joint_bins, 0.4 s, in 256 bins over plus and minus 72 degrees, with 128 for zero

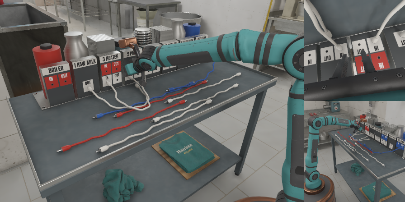R joints -41 9 100 -33 23 40, 735 513 110, 72 34 -61, -42 91 0, 34. Camera -298 642 568, 84 -21 -51, -23 -97 2

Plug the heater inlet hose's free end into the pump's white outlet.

139 123 137 152 119 97 79
